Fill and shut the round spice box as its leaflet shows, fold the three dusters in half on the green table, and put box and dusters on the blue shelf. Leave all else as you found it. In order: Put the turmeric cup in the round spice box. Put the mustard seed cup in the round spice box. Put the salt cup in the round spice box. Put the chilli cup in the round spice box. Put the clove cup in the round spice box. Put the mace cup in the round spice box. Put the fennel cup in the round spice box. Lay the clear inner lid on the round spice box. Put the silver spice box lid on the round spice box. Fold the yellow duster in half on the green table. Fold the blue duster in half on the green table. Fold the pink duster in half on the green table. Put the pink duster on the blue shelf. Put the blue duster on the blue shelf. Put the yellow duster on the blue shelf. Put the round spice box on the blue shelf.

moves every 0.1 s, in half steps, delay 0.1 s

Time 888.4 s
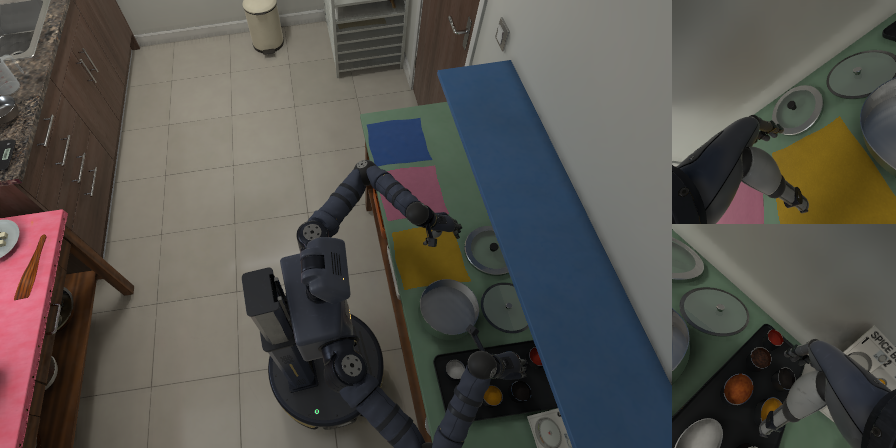C559 R602860332500600500597500523096t515488623i521606624m504606625r487607622l472604602e544855268 L572862444500600500403500477096t515512623i521394624m504394625r487393622l472396602e507840503

hold
Rm500498500
Ri498500500m500481499r500489501l500498501
Ri496500500m500456485r500458494l502476507
Ri495500500m502445462r502437467l506446496
Rm502460457r503451448l507440468
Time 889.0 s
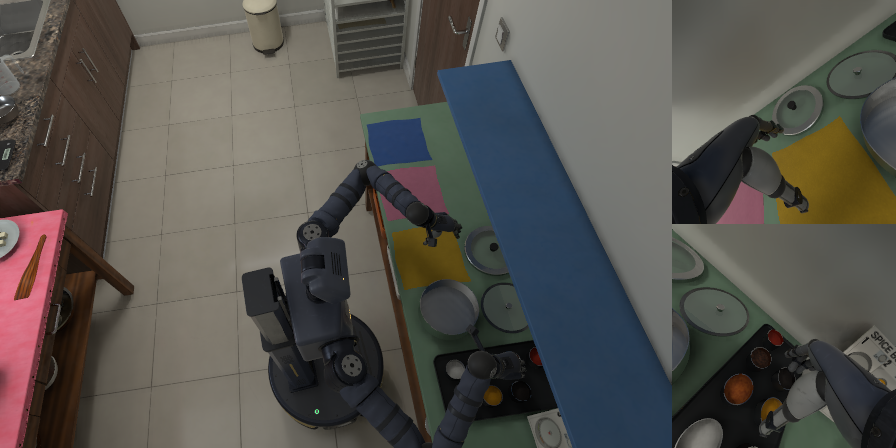C559 R602860332500600500597500523080t515488623i517606624m504560608r488561612l474575609e544855268 L572862444500600500403500477096t515512623i521394624m504394625r487393622l472396602e507840503

Ri498500500m502484470l505463455
Rl501490466
Rm500499494l500500486
Rt500501500i500499500m500500496r500500495l500501494
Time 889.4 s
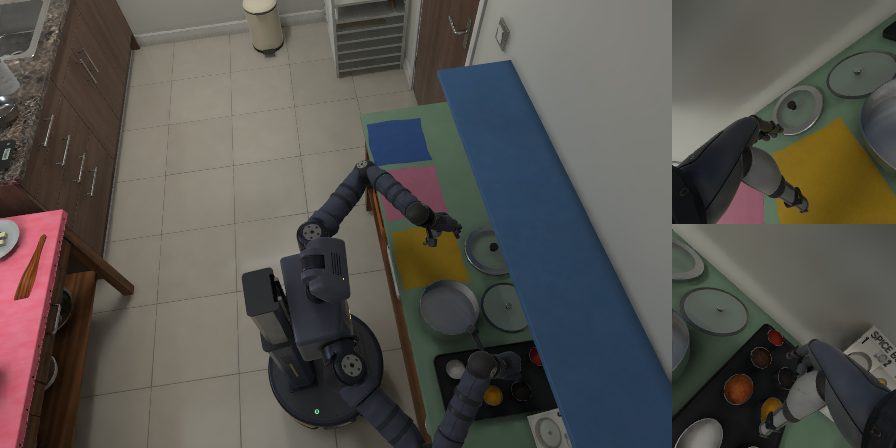C559 R602860332500600500597500523072t515488623i515605624m506544578r490540571l478538563e544855268 L572862444500600500403500477096t515512623i521394624m504394625r487393622l472396602e507840503

R500504497500498500500t500509501i500491501m500500497
R499508493500494500500i500491501
R499516484500488500500t500508501i500492501
R498522477500484500500t500504501i500495501
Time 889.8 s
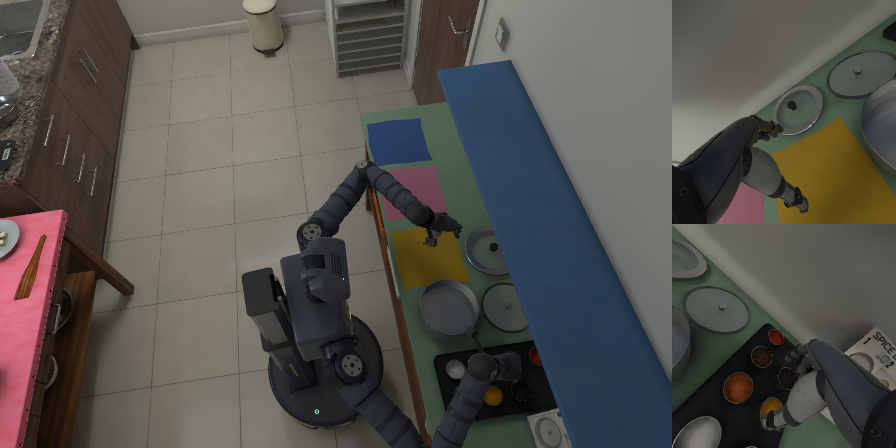C559 R602861330500600500596500528058t515497624i515596625m506544575r490540566l479539560e541855266 L572862444500600500403500477096t515512623i521394624m504394625r487393622l472396602e507840503

R499530472500478500500t500510501i500490501m500500498r500501498l500500498
R498536467500474500500t500503500i500497500m500500499r500501500l500500499
R498540464500472500500t500506500i500494500m500500498r500500499l500500499
R498540464500472500500t500497499i500505499m500500501r500500501l500500501
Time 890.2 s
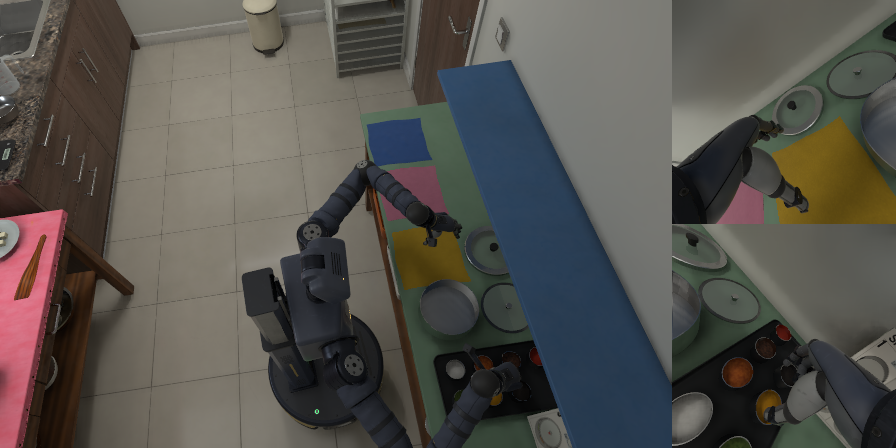C559 R602870322500600499588500548047t515504625i516588626m506544573r490540565l478539559e532855259 L572862444500600500403500477096t515512623i521394624m504394625r487393622l472396602e507840503

R499536466500474500500
R499528472501478499500
R498522477501484499500
R499518484500488500500
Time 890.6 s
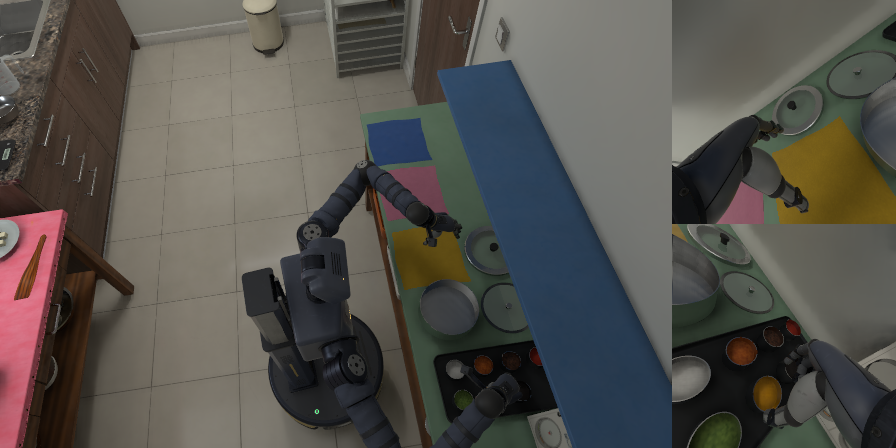C559 R601876317501600500580500559053t515501624i515593625m506544574r490540566l478539560e525854254 L572862444500600500403500477096t515512623i521394624m504394625r487393622l472396602e507840503

R499510490500492500500
R500504497
R500500500
hold
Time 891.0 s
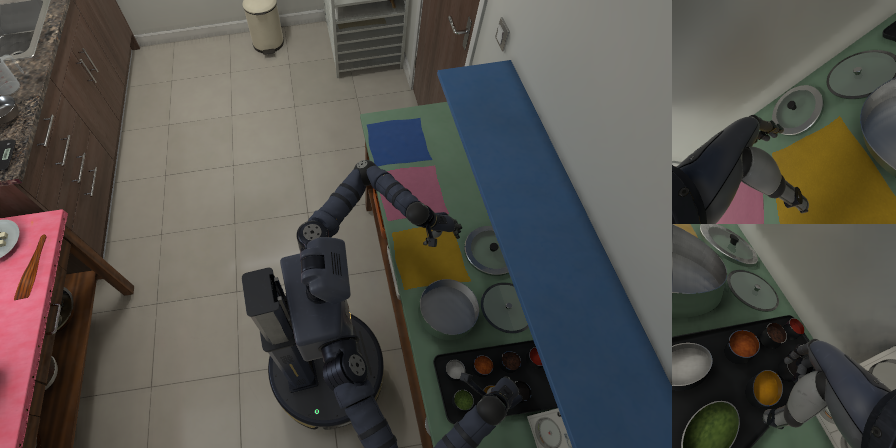C559 R601877316501600500578500562053t515501624i515593625m506544574r490540566l478539560e524853253 L572862444500600500403500477096t515512623i521394624m504394625r487393622l472396602e507840503

hold
R500506500
R500514500
R500524500
R499530501
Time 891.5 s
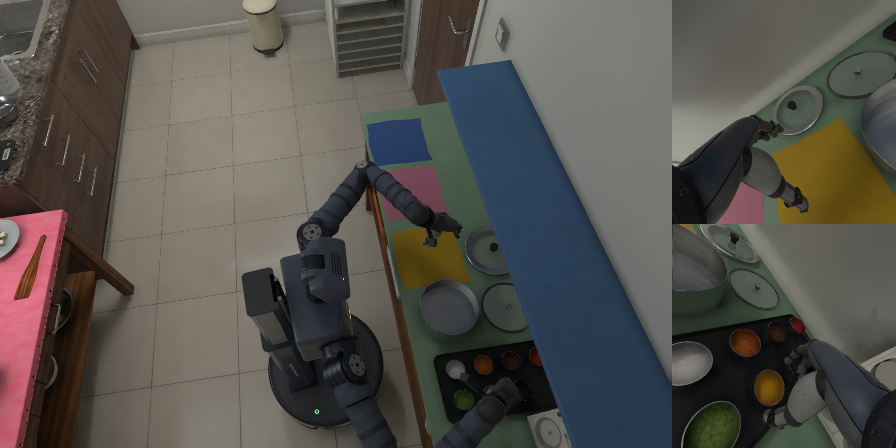C559 R602880316500600500578500562053t515501624i515593625m506544574r490540566l478539560e523853253 L572862444500600500403500477096t515512623i521394624m504394625r487393622l472396602e507840503

R499534501500500503500
R501534501
R501530501500500500500
R499526501
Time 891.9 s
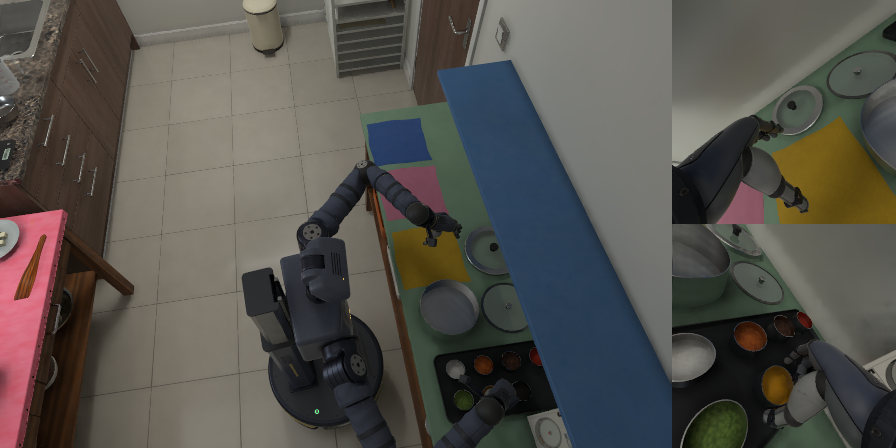C559 R602887316499600500578501562053t515501624i515593625m506544574r490540566l478539560e522855253 L572862444500600500403500477096t515512623i521394624m504394625r487393622l472396602e507840503

R499516501
R500506500
hold
hold
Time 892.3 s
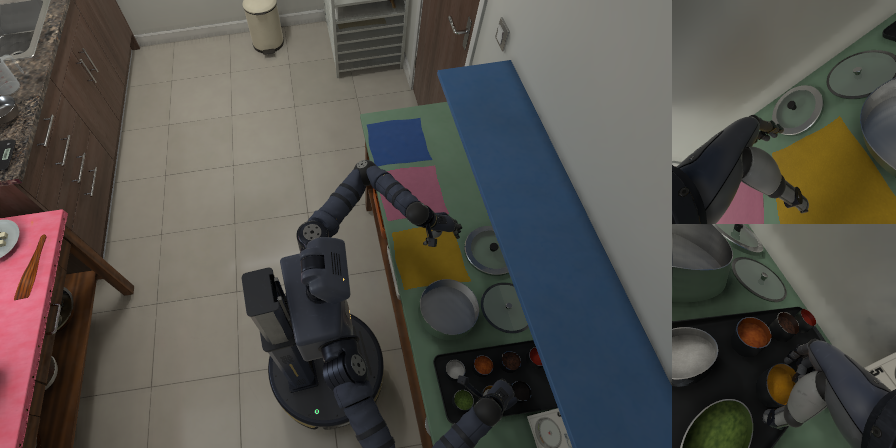C559 R601889316500600500578500562053t515501624i515593625m506544574r490540566l478539560e522855252 L572862444500600500403500477096t515512623i521394624m504394625r487393622l472396602e507840503

Rt500502500i500497500
Rt500507500i500493500
Ri500493500
Rt500506500i500493500
Rt500506500i500494500
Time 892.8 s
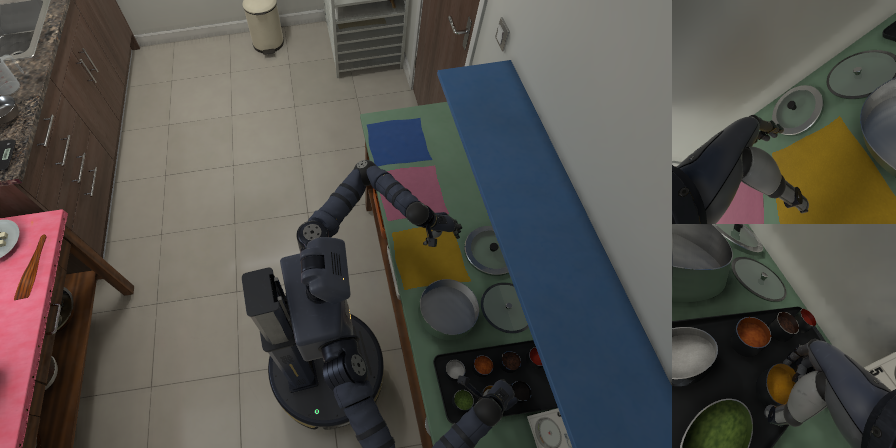C559 R601889316500600500578500562042t515507624i516585625m506544574r490540566l478539560e522855252 L572862444500600500403500477096t515512623i521394624m504394625r487393622l472396602e507840503

Ri500494500
Rt500505500i500499500
Ri500495500m500500499
Rt500510500i500489500m500500497r500500497l501500498
Rt501514499i501484499
Rm500500497r500500497l501501497
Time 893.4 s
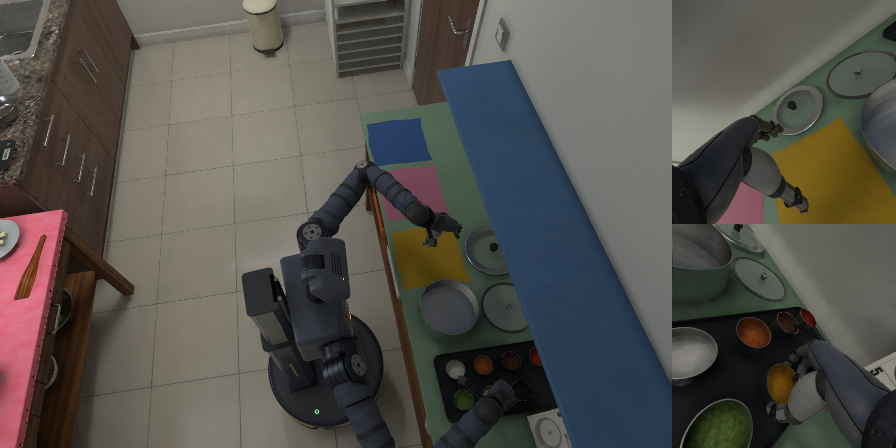C559 R601889316500600500578500562037t515510624i515581625m506544572r490540564l479539558e522855252 L572862444500600500403500477096t515512623i521394624m504394625r487393622l472396602e507840503

Rt501516498i501485498m500500497r500500497
Rm500500497r500500497l501500498
Rt500515499m500500497r500500497l500500498
hold
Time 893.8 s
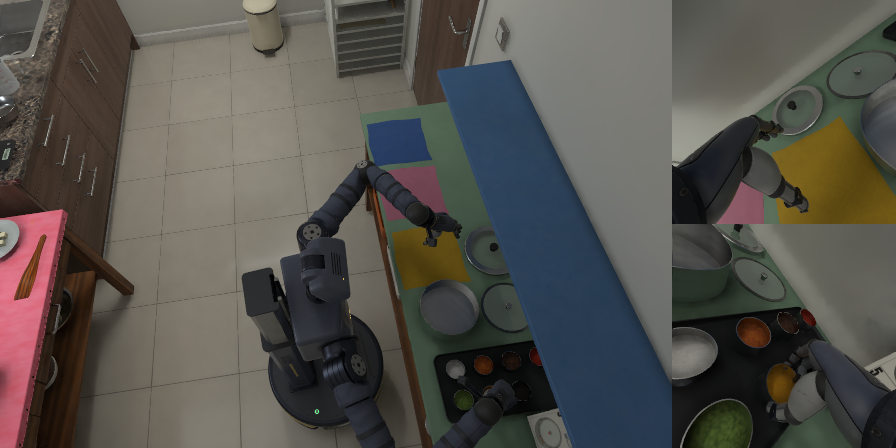C559 R601889316500600500578500562037t515511624i515581625m506544568r490540560l479540555e522855252 L572862444500600500403500477096t515512623i521394624m504394625r487393622l472396602e507840503

Rm500500497r500500497l500500498
R500492500 L500500503
R500482500m500500497r500501498l500501498 L498498507
R500468500 L496498514
R500456500m500501498r499501499l500501498 L496498520
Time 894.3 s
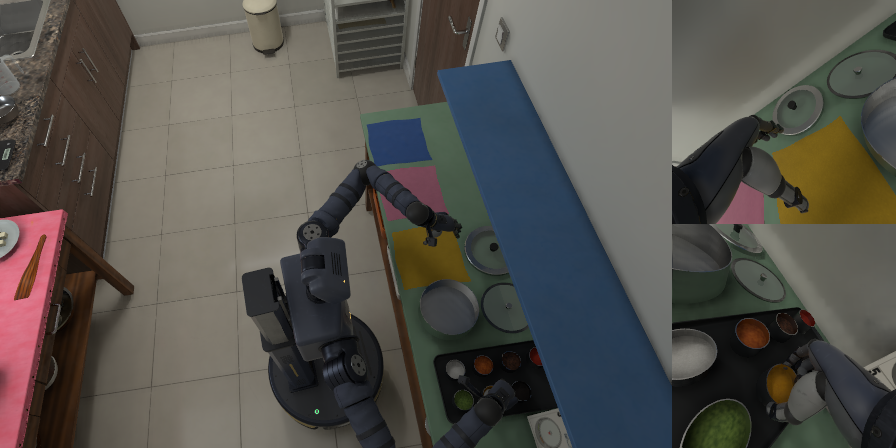C559 R602887316500600500578500562037t515511624i515581625m506544564r491541558l479540553e522854253 L572862445500600500403500477096t515512623i521394624m504394625r487393622l472396602e505840504

R500444503 L496496525
R498436504r499501499l500501499 L494496529
R493438517500502500500 L494496532
R487446533500506500500 L494496532
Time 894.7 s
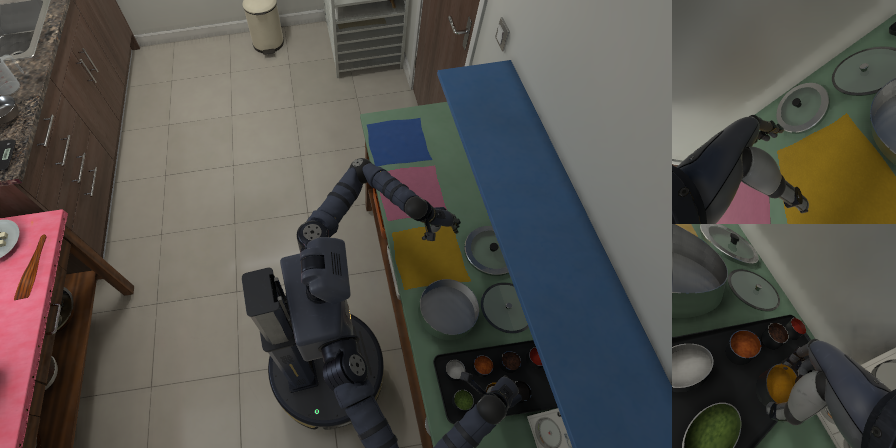C559 R601873318500600500579500562037t515511624i515581625m506545563r490542557l478542551e526854255 L571861452500600500403500477096t515512623i521394624m504394625r487393622l472396602e501840507

R483462550500506500500 L494496532
R480480558500506500500 L494496532
R477494564500508500500 L495496534
R475498565500508500500 L495496531
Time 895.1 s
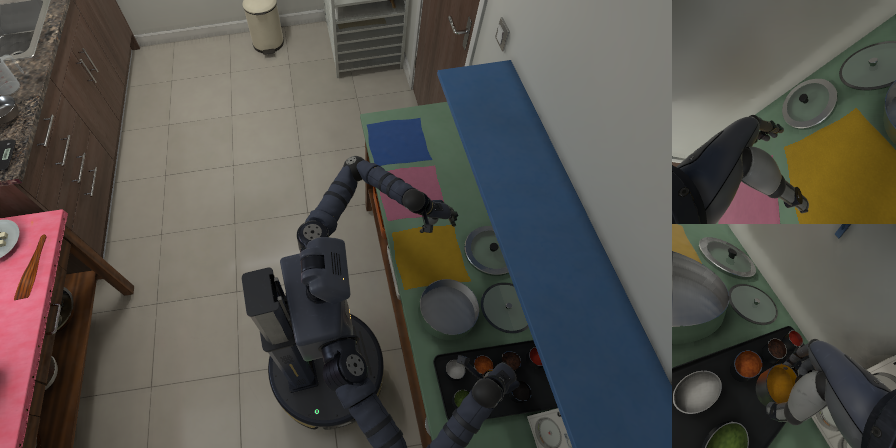C559 R597868328500600500581500558037t515511624i515581625m506545563r490542556l478542551e533856260 L570861458500600500403500477096t515512623i521394624m504394625r487393622l472396602e495841510

R476500567500506500500 L495496531
R478500565500506500500 L494496532
R477500564500506500500 L494496532
R475500565500506500500 L494496532
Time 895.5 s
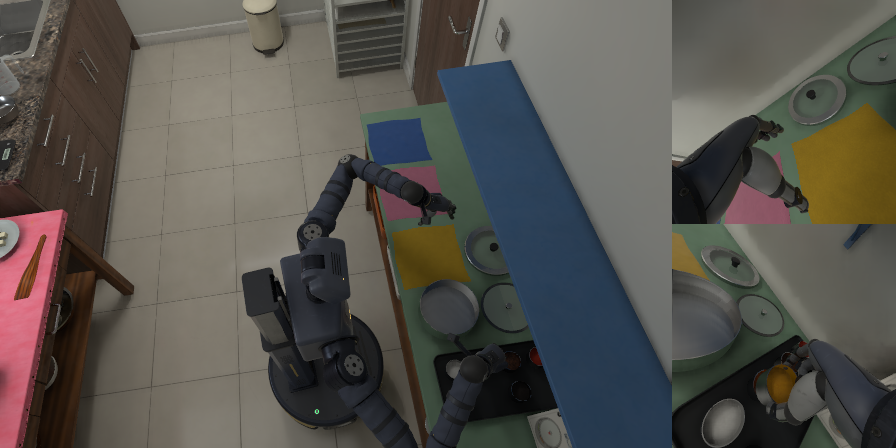C559 R592868342500600500584500554037t515511624i515581625m506545563r490542556l478542551e542859267 L569860465500600500403500477096t515512623i521394624m504394625r487393622l472396602e490841512

R475498565500506500500 L494496532
R477498564500508500500 L494496532
R477500564500508500500 L494496532
R476500567500506500500 L495494534
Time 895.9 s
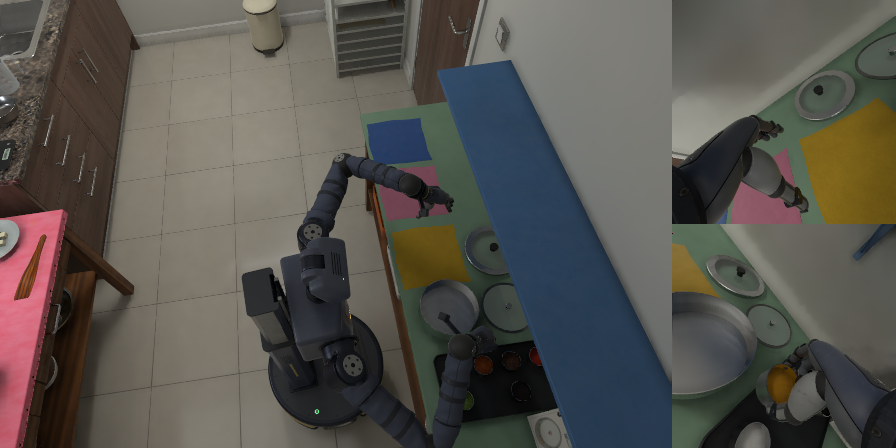C559 R587868356500600500587500549037t515511624i515581625m506545563r490542556l478542551e551861278 L568859472500600500403500477096t515512623i521394624m504394625r487393622l472396602e485841514

R476500567500506500500e539496559 L495494531
R477498564500508500500e537488556 L494496532
R477498564500506500500e534474553 L494496532
R475498565500506500500e532460544 L494496532
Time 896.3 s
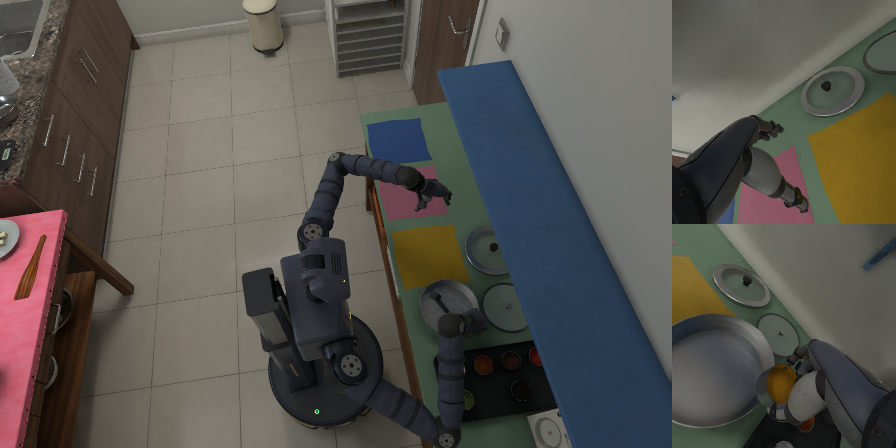C559 R582868370500600500590500544037t515511624i515581625m506545563r490542556l478542551e559859291 L567858479500600500403500477096t515512623i521394624m504394625r487393622l472396602e481841515

R475500565500506500500e530460551 L495496531
R477500564500506500500e527462551 L494496532
R480508556e520472546 L494496529
R484520542 L496496525
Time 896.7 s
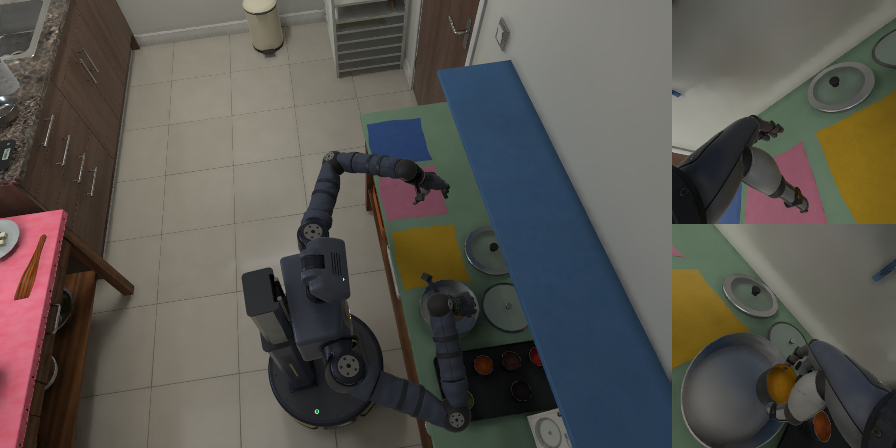C559 R577868384500600500591500541037t515511624i515581625m506545563r490542556l478542551e565851301 L566857486500600500403500477096t515512623i521394624m504394625r487393622l472396602e476841516

R490528525 L498498518
R495528510 L498498513
R499518501 L498498507
R500506500
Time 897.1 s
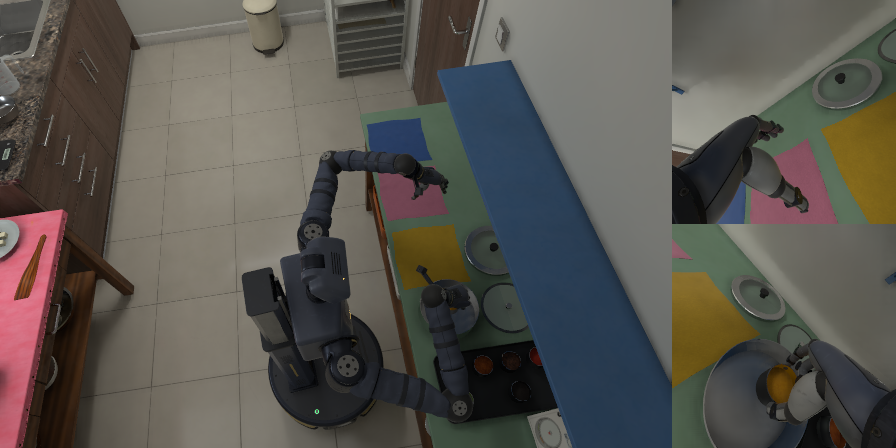C559 R575874389500600500591500541037t515511624i515581625m506545563r490542556l478542551e565853304 L565857490500600500403500477096t515512623i521394624m504394625r487393622l472396602e475841516

hold
hold
R500510500500502500500 L500500500
R500520500
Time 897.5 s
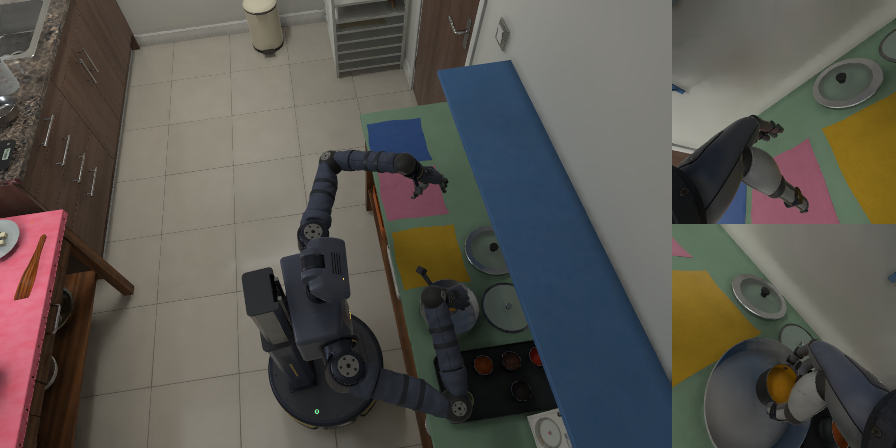C559 R576875389500600500592500540037t515511624i515581625m506545563r490542556l478542551e565854304 L565857490500600500403500477096t515512623i521394624m504394625r487393622l472396602e475841516

R500530500
R500536500
R500540500
R500538500
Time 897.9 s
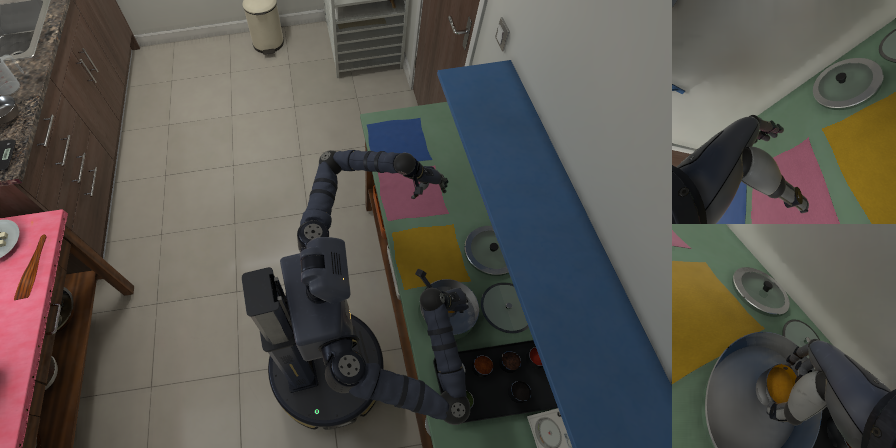C559 R576882389500600500592500540037t515511624i515581625m506545563r490542556l478542551e564858303 L565857490500600500403500477096t515512623i521394624m504394625r487393622l472396602e475841516

R500532500
R499524501
hold
R500504500
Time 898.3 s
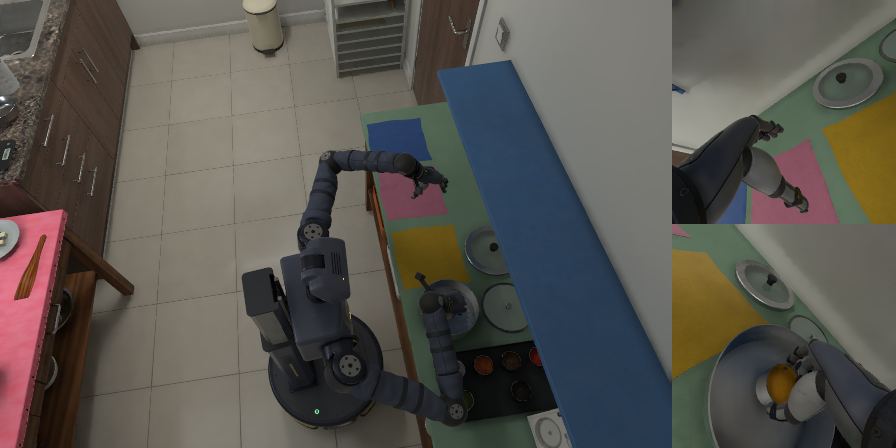C559 R576888390500600500592500540037t515511624i515581625m506545563r490542556l478542551e563861302 L565857490500600500403500477096t515512623i521394624m504394625r487393622l472396602e475841516

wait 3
R499500499
R500502500
R500504500
R500504500
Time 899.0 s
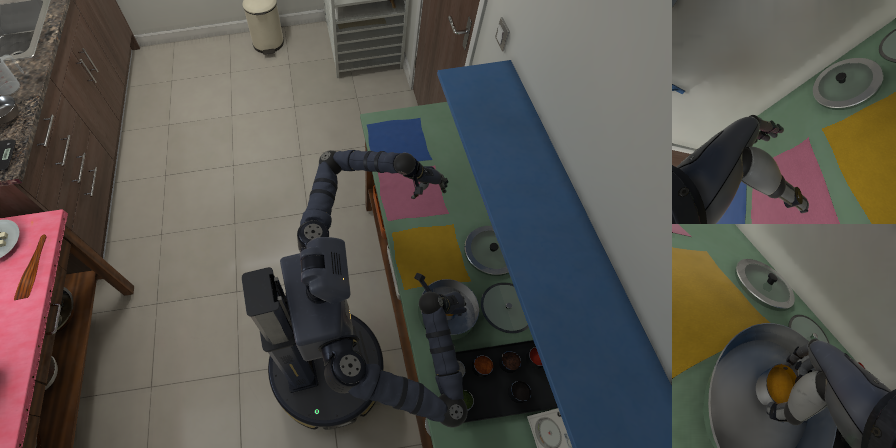C559 R576888390500600500592500540037t515511624i515581625m506545563r490542556l478542551e563862302 L565857490500600500403500477096t515512623i521394624m504394625r487393622l472396602e475841516

R500504500
R500504500
R500506500
R499506499501500501500
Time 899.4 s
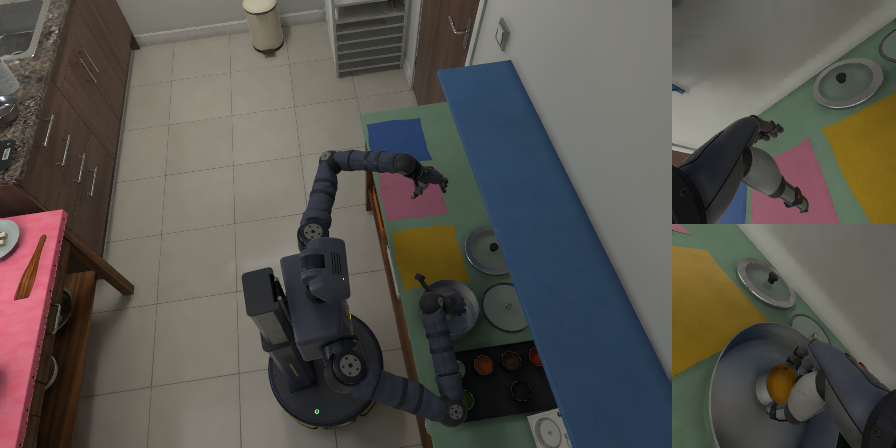C559 R576889390500600500592500540037t515511624i515581625m506545563r490542556l478542551e562862302 L565857490500600500403500477096t515512623i521394624m504394625r487393622l472396602e475841516

R500500500500500500500
hold
R500500500
hold
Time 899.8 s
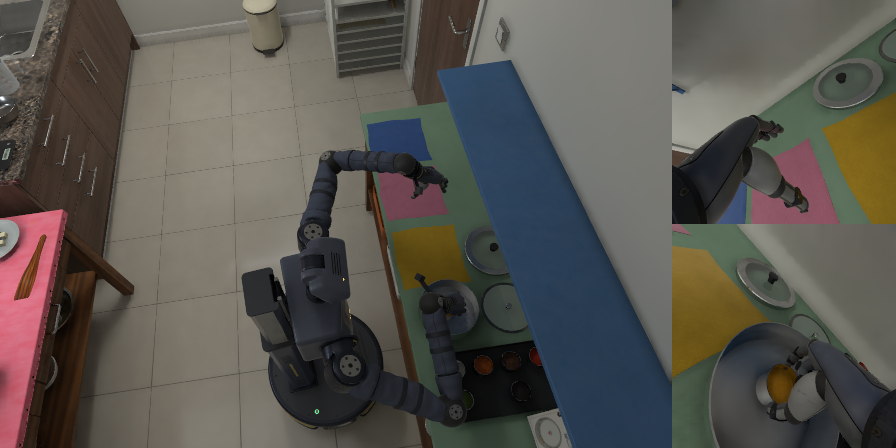C559 R576889390500600500592500540037t515511624i515581625m506545563r490542556l478542551e562862302 L565857490500600500403500477096t515512623i521394624m504394625r487393622l472396602e475841516

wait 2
Rt500513499i502487499r500501499
Rt500505500i501495500
R499500499501500501500t500499500i500501500r500499500
Rt500498500i499502500r500499500
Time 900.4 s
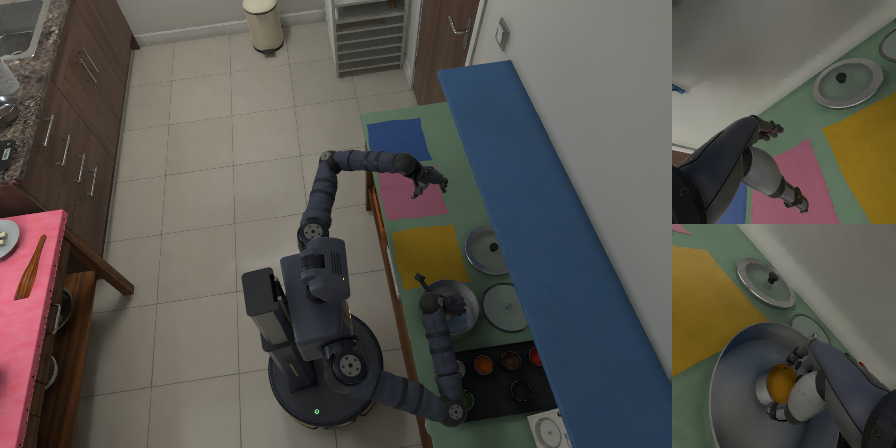C559 R576889390500600500592500540039t515510624i515582625m506545563r490542556l478542551e562862302 L565857490500600500403500477096t515512623i521394624m504394625r487393622l472396602e475841516

Rt500497500i499503500
Rt500496500i500503500
Rt500496500i500505500m500499504r500499502l500499503
Rm500498507r500499506
Rm500498507l501498506
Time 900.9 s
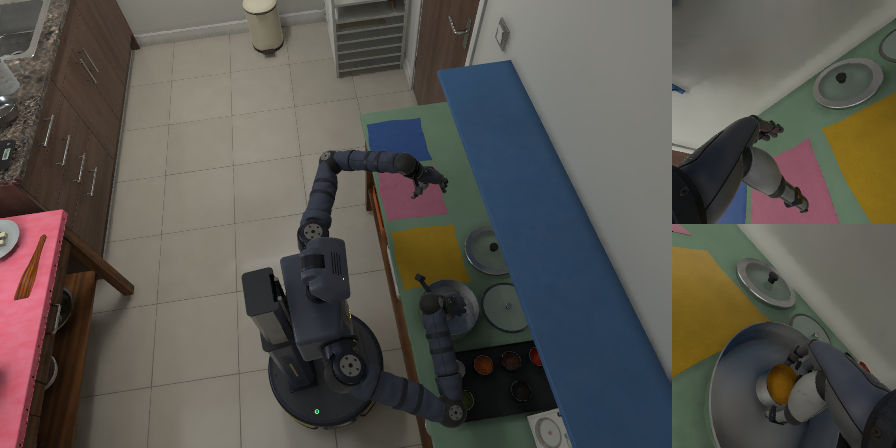C559 R576889389499600500592500540046t515505624i515588625m506544565r490541558l478541552e562862301 L565857490500600500403500477096t515512623i521394624m504394625r487393622l472396602e475841516

Rm500500506l500499503
Rm500501504r500500502l500500503
Rm500501503r500500502l500500502
Rr500500502
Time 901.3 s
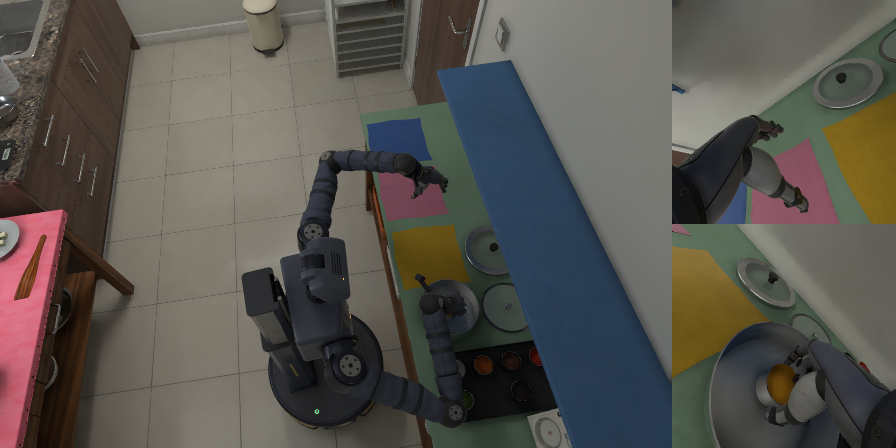C559 R576889389499600500592500540047t515504624i515589625m506543573r490541563l478540557e562862301 L565857490500600500403500477096t515512623i521394624m504394625r487393622l472396602e475841516

Rt500498500i500502500r500500502l501500501
R500492500r500500502l501500501
R500480500
R500464500
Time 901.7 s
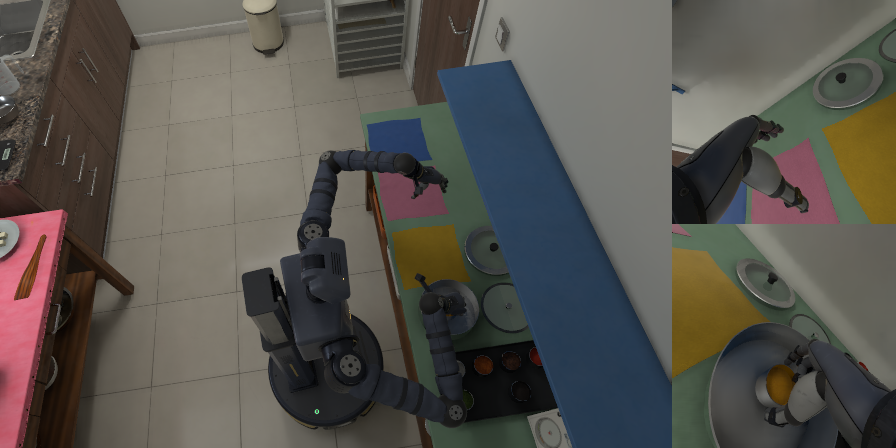C559 R576887389500600501592500540049t515503624i515591625m506544574r490541566l479540559e563861302 L565857490500600500403500477096t515512623i521394624m504394625r487393622l472396602e475841516

R500452500l500499501
R508444491
R517440474
R531456454500498500500
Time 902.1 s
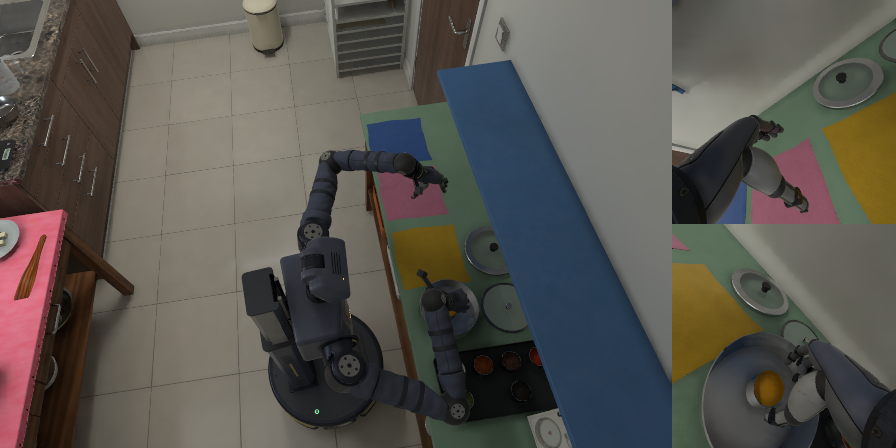C559 R577876387499600500592500540050t515502624i515591625m506544574r490540566l478539560e564856301 L565857490500600500403500477096t515512623i521394624m504394625r487393622l472396602e475841516

R546478435500496500500
R554494425500496500500
R552498424
R551498425500498500500e464490433
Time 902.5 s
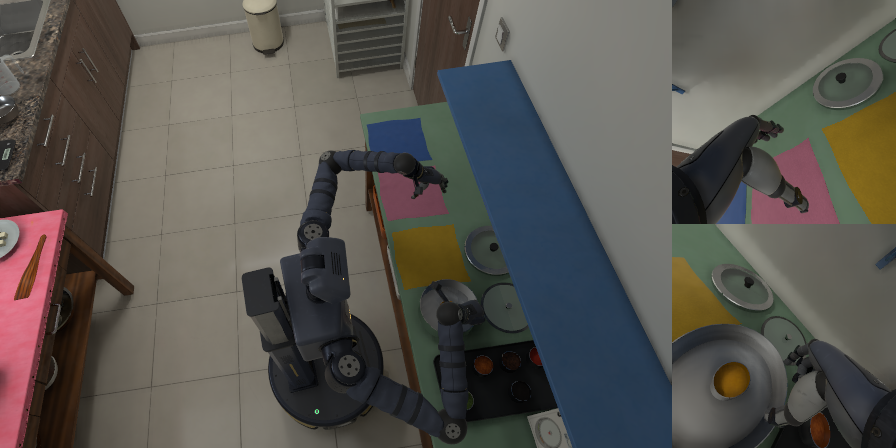C559 R588873372499600500591500542050t515502624i515591625m506544574r490540566l478539560e558855287 L565857490500600500403500477096t515512623i521394624m504394625r487393622l472396602e475841516

R554500425499496499500
R554500425
R552500424500498500500
R552500424501498499500
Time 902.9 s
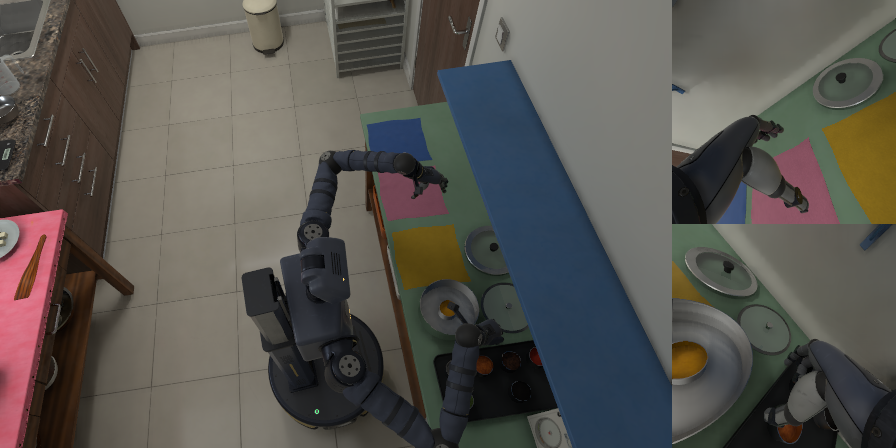C559 R599873356500600500590500544050t515502624i515591625m506544574r490540566l478539560e550853274 L565857490500600500403500477096t515512623i521394624m504394625r487393622l472396602e475841516

R554500425500496500500
R554500425500496500500
R554500425
R552500424499498499500
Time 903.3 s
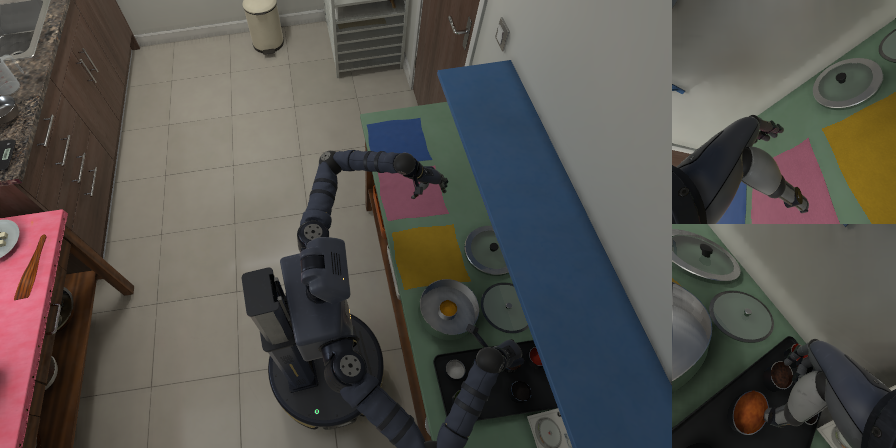C559 R611873339500600500589500546050t515502624i515591625m506544574r490540566l478539560e544852268 L565857490500600500403500477096t515512623i521394624m504394625r487393622l472396602e475841516

R551500425499498499500
R549502429
R546506435e492492491
R534520451
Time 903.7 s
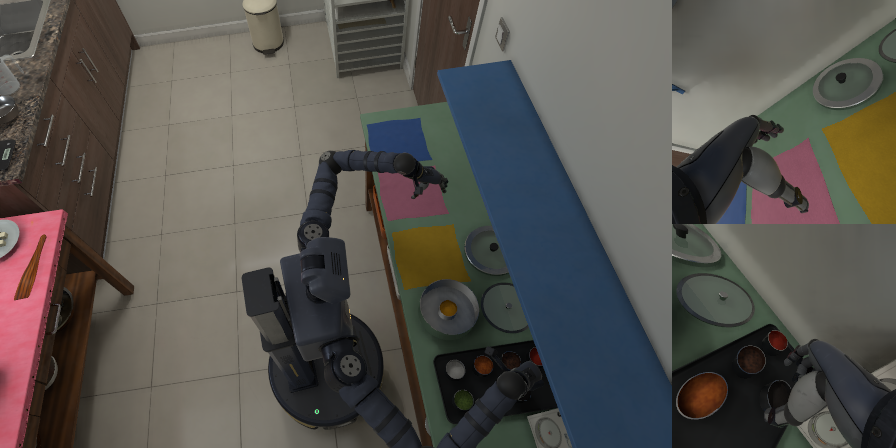C559 R622874324500600500588500547050t515502624i515591625m506544574r490540566l478539560e541851265 L565857490500600500403500477096t515512623i521394624m504394625r487393622l472396602e475841516

R520534471
R508540488500498500500
R503530497
R500518500
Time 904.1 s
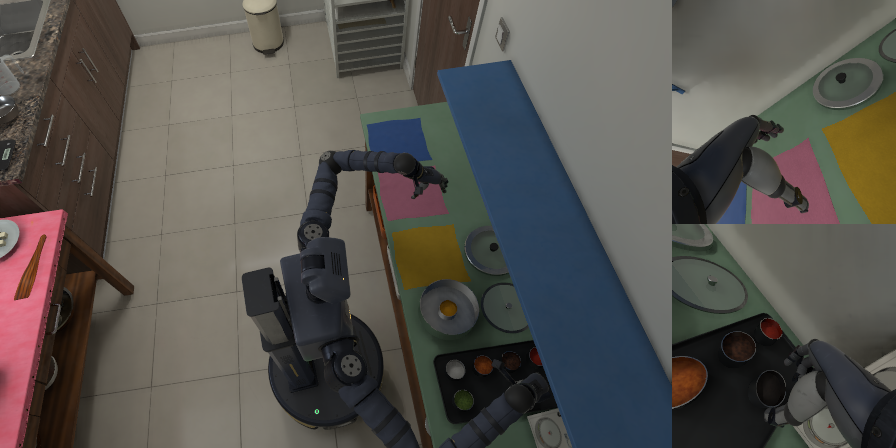C559 R625881320500600500588500548050t515502624i515591625m506544574r490540566l478539560e540853264 L565857490500600500403500477096t515512623i521394624m504394625r487393622l472396602e475841516

hold
hold
hold
R500514500
R500530500
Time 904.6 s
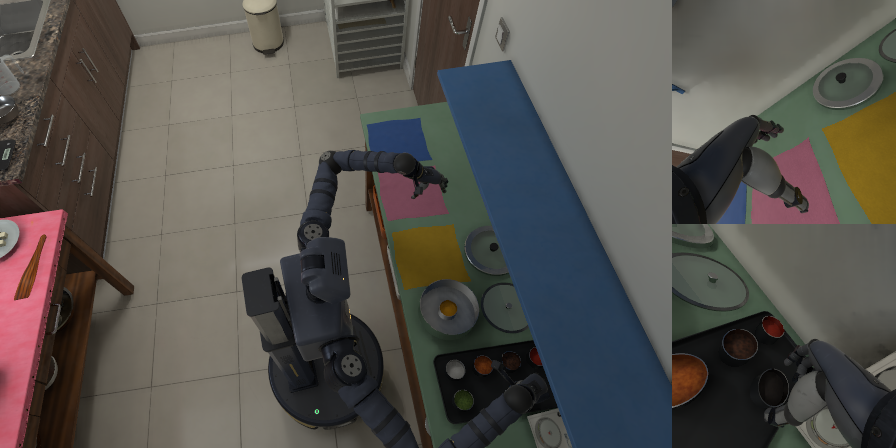C559 R625882320500600500588500548050t515502624i515591625m506544574r490540566l478539560e540853264 L565857490500600500403500477096t515512623i521394624m504394625r487393622l472396602e475841516

R499536501
R499532501
R500520500
R500508500
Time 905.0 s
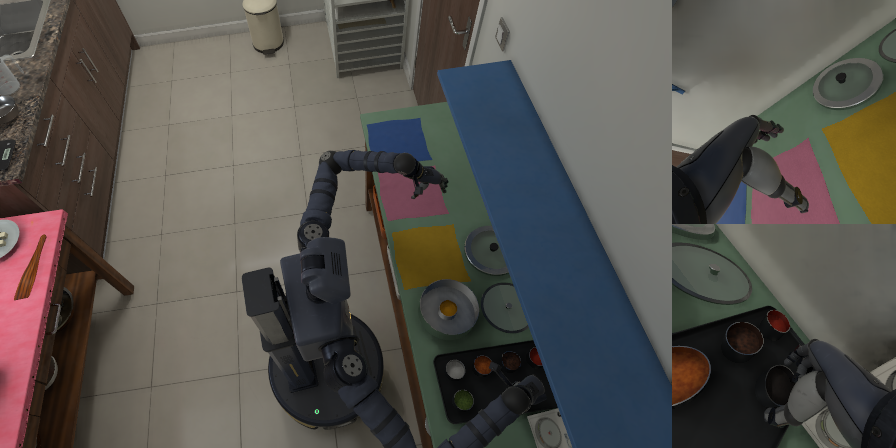C559 R624889320500600500588500548050t515502624i515591625m506544574r490540566l478539560e539855264 L565857490500600500403500477096t515512623i521394624m504394625r487393622l472396602e475841516

hold
hold
Rt500504500i500496500
Ri500495500
Rt500504500i500495500
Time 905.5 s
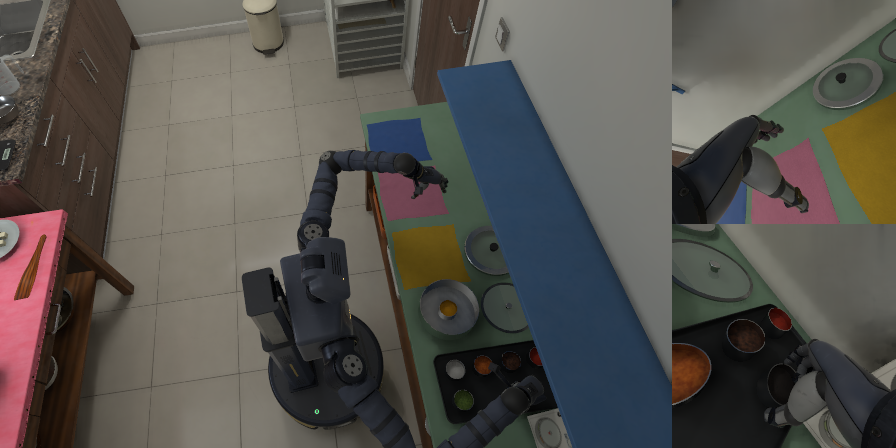C559 R624889320500600500588500548047t515504624i515588625m506544574r490540566l478539560e539855264 L565857490500600500403500477096t515512623i521394624m504394625r487393622l472396602e475841516

Rt500504500i500495500
Rt500504500i500495500
Rt500504500i500495500
Rt500499500i501500500
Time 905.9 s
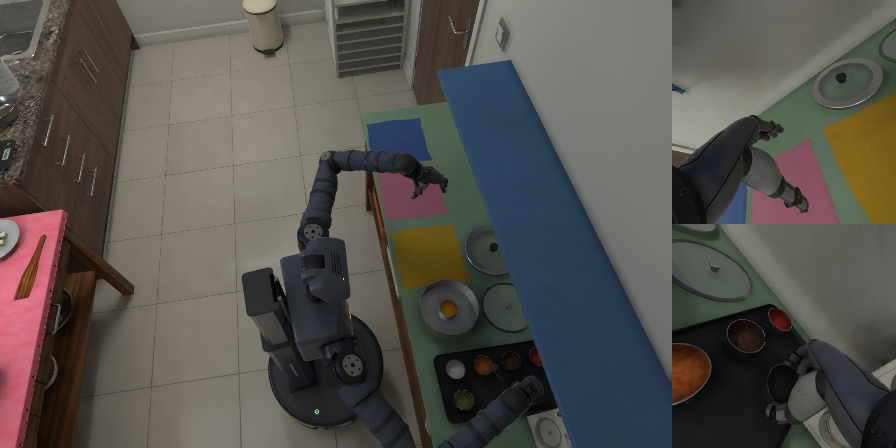C559 R624889320500600500588500548040t515508624i515583625m506544574r490540566l478539560e539855264 L565857490500600500403500477096t515512623i521394624m504394625r487393622l472396602e475841516

Rt501504500i501496500l500500499
Rt501509500i501491500m500500497r500500497l501501498
Rt501513499i501487499l501501497
Rm500500497r500500497
Rt501514499i501486498m500500497r500500497l501500498
Rm500500497l500500498
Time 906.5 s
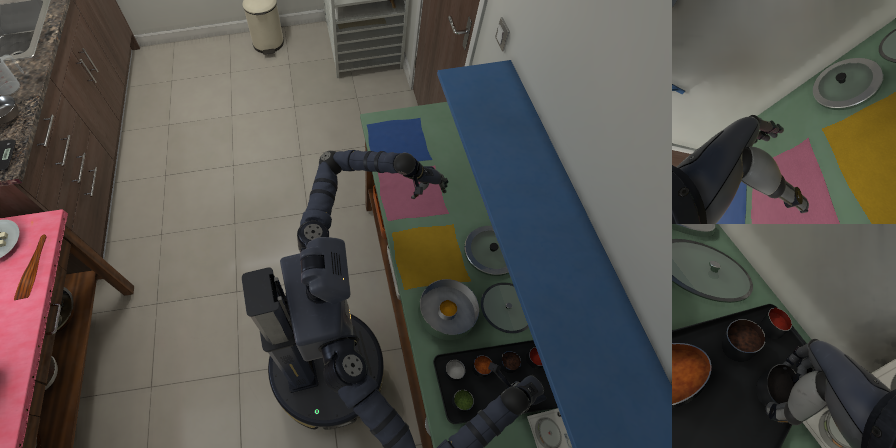C559 R624889320500600500588500548037t515510624i515581625m506544570r490540562l479540556e539855264 L565857490500600500403500477096t515512623i521394624m504394625r487393622l472396602e475841516

Rm500500497r500500497l500500498
Rt500514499m500500497l500500498
R500498500m500500497r500501497l500501498
R500488500
